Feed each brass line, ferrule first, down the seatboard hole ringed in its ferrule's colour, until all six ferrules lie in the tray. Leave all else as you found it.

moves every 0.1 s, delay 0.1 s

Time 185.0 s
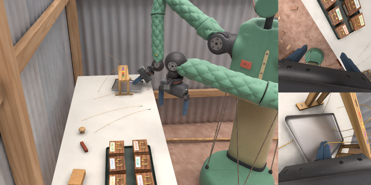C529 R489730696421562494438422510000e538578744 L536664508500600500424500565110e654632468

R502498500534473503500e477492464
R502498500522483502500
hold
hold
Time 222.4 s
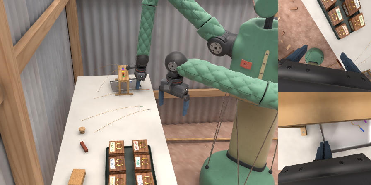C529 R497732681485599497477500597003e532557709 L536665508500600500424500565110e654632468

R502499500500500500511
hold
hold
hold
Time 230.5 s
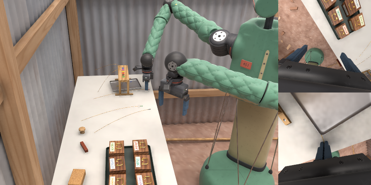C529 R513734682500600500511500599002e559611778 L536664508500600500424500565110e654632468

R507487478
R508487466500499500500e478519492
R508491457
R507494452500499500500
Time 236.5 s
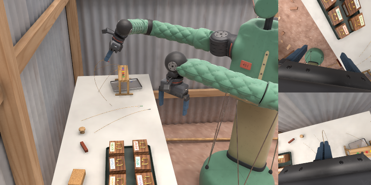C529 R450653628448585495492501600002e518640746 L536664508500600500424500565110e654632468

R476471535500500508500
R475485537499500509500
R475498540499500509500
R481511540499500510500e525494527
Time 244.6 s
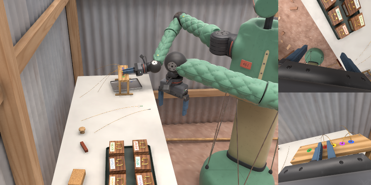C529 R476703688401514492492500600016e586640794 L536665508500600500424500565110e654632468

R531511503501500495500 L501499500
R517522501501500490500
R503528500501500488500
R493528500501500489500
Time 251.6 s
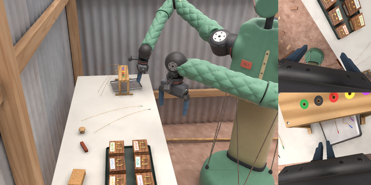C529 R499717675481598497486500599012e561606777 L536664508500600500424500565110e654632468

R511497447501496496500e453532480
R512498447500497496500
R512498447500497496500
R512499447501497496500
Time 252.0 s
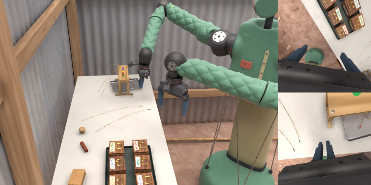C529 R503717653488599498481500598012e543619768 L536665508500600500424500565110e654632468

R511500447501497496500
R511504446501497495500
R511509450501497495500
R510516455501497496500
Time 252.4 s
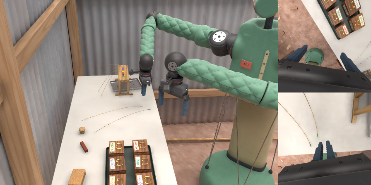C529 R507719630495600499477500597012e524636753 L536665508500600500424500565110e654632468

R510521460501496496500
R507519473
R505515483500498498500
R503507493
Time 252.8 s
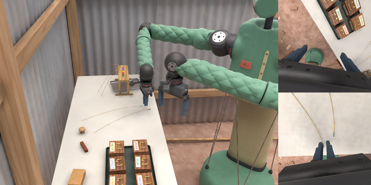C529 R510728617500600500473500596012e515649741 L536665508500600500424500565110e654632468

L502498501
hold
hold
R504506500500501500500
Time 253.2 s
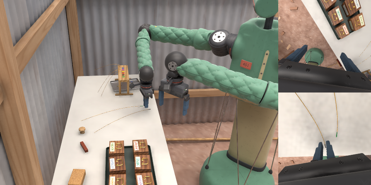C529 R510729617500600500472500596012e515649741 L536664508500600500424500564110e654632468

R508514500500502500500
R507514500
R505510501 L502498500
R503505501
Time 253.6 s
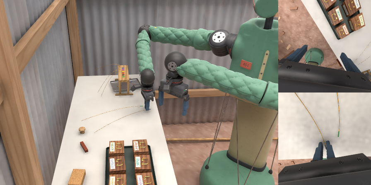C529 R512734617500600500474500597012e514651740 L536665508500600500424500565110e654632468

hold
R501499500500500500497
hold
hold
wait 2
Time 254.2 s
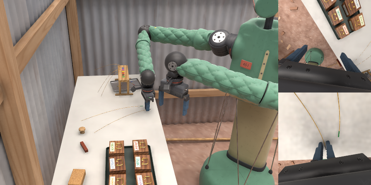C529 R512735617500600500474500597012e514651740 L536664508500600500424500565110e654632468

hold
R501500500500500501497
hold
R502499500500500500500
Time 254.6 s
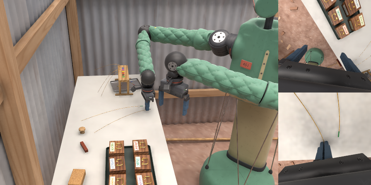C529 R512735617500600500474500597002e514651740 L536664508500600500424500565110e654632468

hold
hold
R495488502499500504500
R487476505497501509500
R480464509496502513500
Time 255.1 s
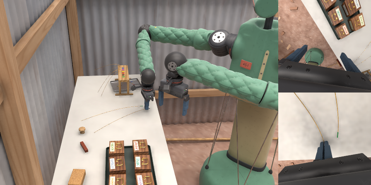C529 R509730618494600498475500597003e516648742 L536665508500600500424500565110e654632468

R476458511496502515500 L502498501
R472456514496502517500
R470456516496503518500
R469458518496503519500e517482520
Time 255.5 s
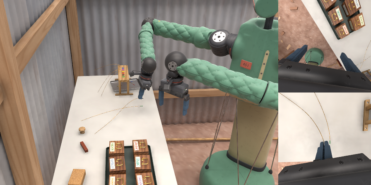C529 R498712624470595493478500598003e523637752 L536664508500600500424500565110e654632468

R468462520496502518500e519484521
R468464522496502518500e520483520
R467465524496503518500
R466468527497503519500 L502499500
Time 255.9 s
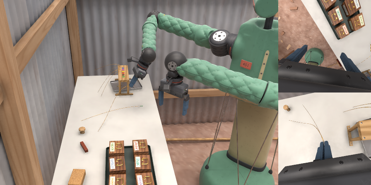C529 R483697633446583489482501598003e533628762 L536664508500600500424500565110e654632468

R466471528497502519500
R468473530497502519500
R471476532497503519500
R477480534497503519500
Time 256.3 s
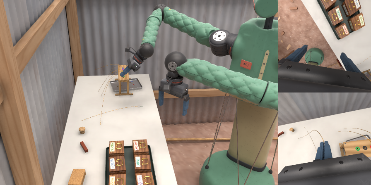C529 R469687646425565489485500599003e544619770 L536664508500600500424500565110e654632468

R483485535497502518500
R490491537498502518500
R499498539498503518500e522496514
R509506541498503518500
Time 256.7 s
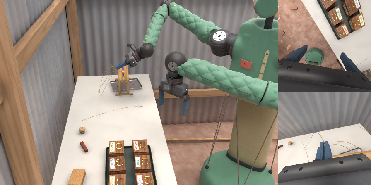C529 R464683662410543490489500599003e557613777 L536665508500600500424500565110e654632468

R517513540498502518500
R519519538499502517500
R517523534499501515500
R511522522499501511500
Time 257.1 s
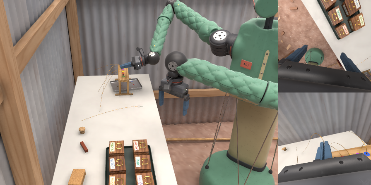C529 R471691677402520491491500600003e565613782 L536664508500600500424500565110e654632468

R507519512499501507500
R504511504
R502502501500500501500
hold
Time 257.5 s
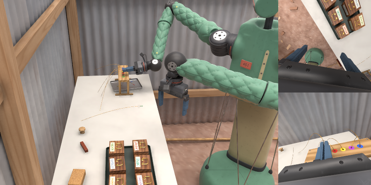C529 R472697681401514492492500600003e563615781 L536665508500600500424500565110e654632468

R502497501
hold
hold
R500503500
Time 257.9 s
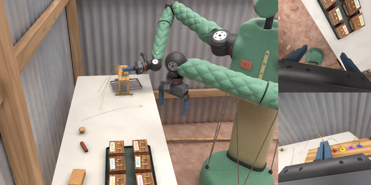C529 R472697681401514492492500600003e563615781 L536664508500600500424500565110e654632468

R500506500
R501507500
R502506500
R502505500
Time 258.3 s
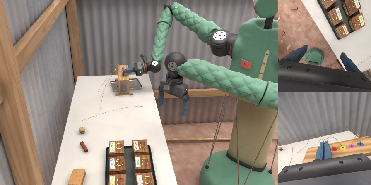C529 R472700681401514492492500600003e561617780 L536665508500600500424500565110e654632468

R502504500
R502504500
R502504500
R501502500
